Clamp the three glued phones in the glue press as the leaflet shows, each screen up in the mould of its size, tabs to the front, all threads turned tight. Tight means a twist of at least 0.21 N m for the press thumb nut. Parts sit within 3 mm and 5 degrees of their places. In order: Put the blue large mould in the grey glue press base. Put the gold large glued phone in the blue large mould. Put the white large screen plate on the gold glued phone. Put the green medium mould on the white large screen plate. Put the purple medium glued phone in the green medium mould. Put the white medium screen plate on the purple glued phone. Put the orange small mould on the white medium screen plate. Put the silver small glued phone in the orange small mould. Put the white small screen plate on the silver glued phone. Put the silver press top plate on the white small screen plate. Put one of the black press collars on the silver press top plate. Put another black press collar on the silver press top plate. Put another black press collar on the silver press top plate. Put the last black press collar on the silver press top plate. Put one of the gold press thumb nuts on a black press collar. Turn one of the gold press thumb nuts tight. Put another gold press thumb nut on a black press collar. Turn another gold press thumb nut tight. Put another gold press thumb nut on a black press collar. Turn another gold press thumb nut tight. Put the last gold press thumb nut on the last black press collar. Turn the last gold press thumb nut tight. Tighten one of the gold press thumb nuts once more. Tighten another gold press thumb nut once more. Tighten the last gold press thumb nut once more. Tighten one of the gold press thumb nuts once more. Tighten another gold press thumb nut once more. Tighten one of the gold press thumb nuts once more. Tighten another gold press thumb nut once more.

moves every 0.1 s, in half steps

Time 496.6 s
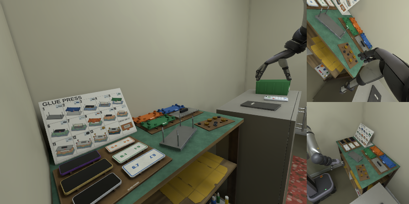C514 R620524399500600500429500570080t513490603i518589604m503590605r489590602e591462332

R498498498
Rt500499500i500502500
Rt500493497i500508496m500505498r500502499
Rt499487493i500516491m500512493r500508496
Rt500482488i500517488m500514490r500515491
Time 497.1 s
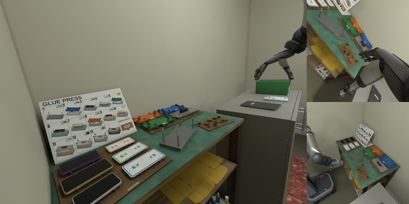C514 R620524399500600500429500570080t512481599i518598600m503597601r489595600e591462332

Rt499486489i500516488m500513490r500516489
Rt501491491i500508492m500511491
Rt500494494i500505495r500507494
Rm500504497r500504496
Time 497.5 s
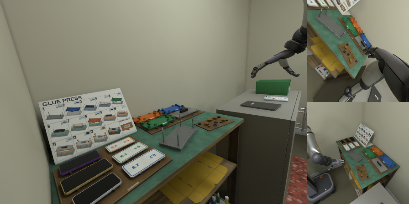C514 R620524399500600500429500570080t512469589i518610590m503610591r489609590e591462332

hold
B502498500
B507493499
B515486497
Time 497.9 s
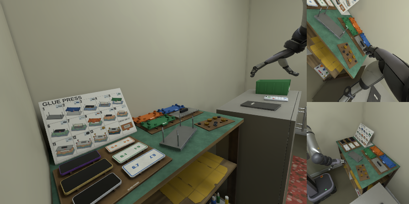C514 R620523401500600501429500571080t512469589i518610590m503611591r489611588e591462334

B523478495
B529472494
B535466494
B540462493
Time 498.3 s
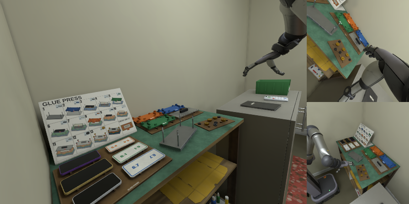C514 R622524420500600500430500572080t512469589i518610590m503611591r489611588e592462351

B543458492
B545456491
B547454491
B548453491
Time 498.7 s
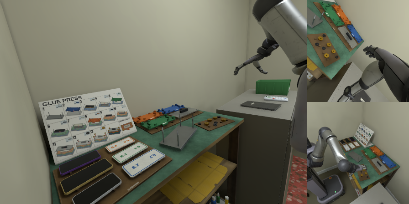C514 R626524448500600500432500574080t512469589i518610590m503611591r489611588e594462379

B547454491
B545456491
B542460492
B538464493
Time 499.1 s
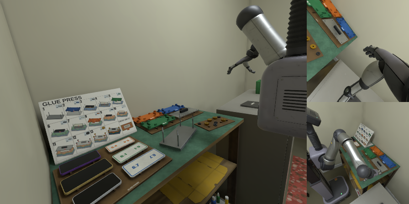C514 R630524475500600500434500575080t512469589i518610590m503611591r489611588e596462407

B533468494
B527474495
B521480496
B514487497
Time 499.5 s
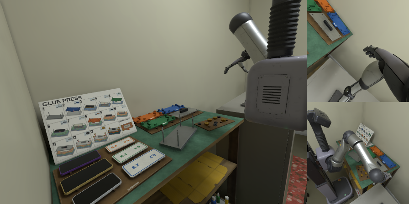C514 R633524490500600500435500576080t512469589i518610590m503611591r489611588e598462424

R499496494
hold
hold
hold
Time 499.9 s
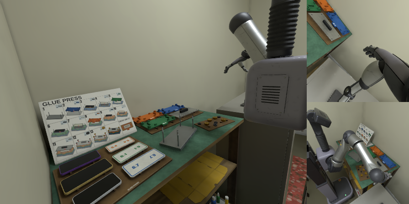C514 R633524490500600500436500576080t512469589i518610590m503611591r489611588e598462426

hold
hold
hold
hold
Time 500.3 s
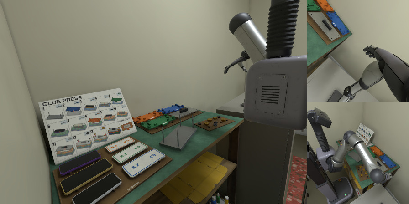C514 R633524491500600500436500576080t512469589i518610590m503611591r489611588e599462426

hold
R495502505500498498500
R489508514503496496500
R480516529503492492500e498506512
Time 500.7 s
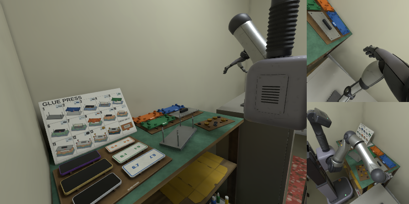C514 R633525492501600501434500575080t512469589i518610590m503611591r489611588e598462427

R470526543506488489500e499510516
R457534559508482487500e498514522
R440544572511478486500e495520528
R424554584515476484500e492524531
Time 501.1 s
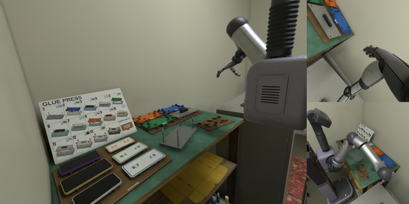C514 R625532504509599506426502568080t512469589i518610590m503611591r489611588e598465430

R404562588517474485500e492526535
R384568590521472488500e489530537
R362574588524472492500e491534539
R342576585525474495500e490540541
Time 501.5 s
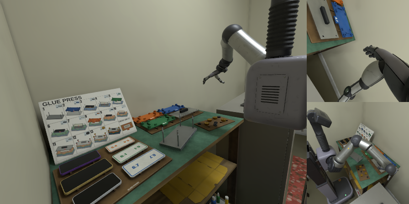C514 R604544520514597520416501555080t512469589i518610590m503611591r489611588e596470437

R325576576526476501500e490542541
R310570563528480505500e490546541
R302562547526484511500e491548539
R299550532523492517500e493550537
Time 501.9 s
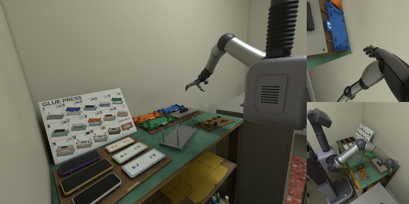C514 R575556531509593534411492545080t512469589i518610590m503611591r489611588e594478444

R305534519518500522500e495550536
R315520509514508525500e498550534
R333506500509514526500e498550532
R354494496502520525500e501550529
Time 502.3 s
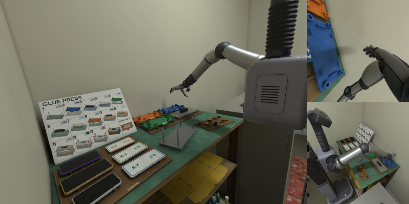C514 R538561534497590543415475547080t512469589i518610590m503611591r489611588e592487450

R377484492494526523500e501550527
R402476492487530524500
R426476492480530523500
R447476492474530520500e505544519
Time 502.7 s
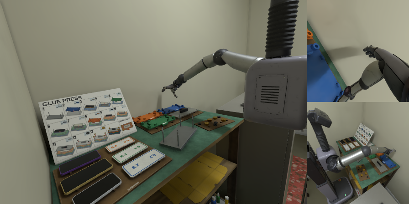C514 R521558532492593535429469564080t512469589i518610590m503611591r489611588e592495454

R467478494468528517500e511544520
R481480492467526516500e507536516
R493482493465522514500e506532513
R502484490465520512500e506526511
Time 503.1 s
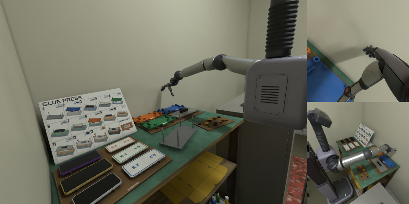C514 R518555531487598517443479579080t512469589i518610590m503611591r489611588e593502457

R506488491468516510500e507522507
R510492492472512509500e507518507
R510492492476508508500e507516507
R507492493480506507500
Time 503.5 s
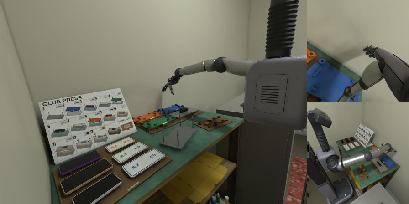C514 R519554529482598501450490586080t512469589i518610590m503611591r489611588e594506459

R507494495485506505500
hold
hold
R499496496
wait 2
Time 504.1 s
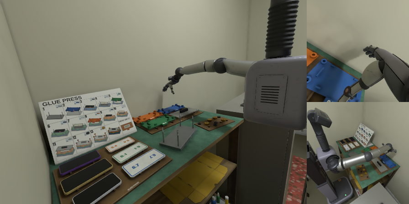C514 R520553529481598496452494588080t512469589i518610590m503611591r489611588e594507459

hold
hold
R499496494
R499494494
R501494494
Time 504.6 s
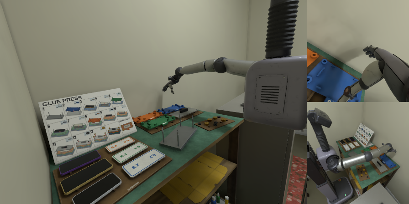C514 R519553528481598496452494588080t512469589i518610590m503611591r489611588e595507459

hold
hold
hold
R499512496t500504505i500497503m500497503r500495504
R499526496t500506505i500496503m500498501
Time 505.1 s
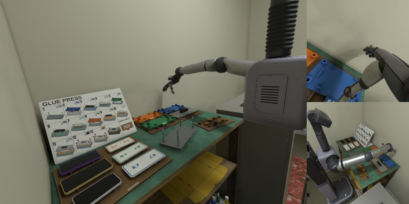C514 R520553528481598496452494588080t512469590i518610590m503610591r489610588e595506459

R501534496t500502502m500497503r500498502
R500532498t500504502i500496502m500498501r500499501
R500518498t500514507i500491505m500495502
R501508496t500501501i500500501m500499500r500499501
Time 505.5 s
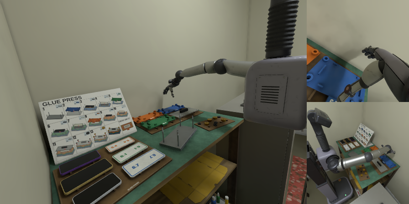C514 R520559528481598496452494588080t512476595i518604594m503606594r489607591e595509460

Rt500506504i500496503m500496502
Rt500493496i500503498m500501501
Ri500502499
R498498498
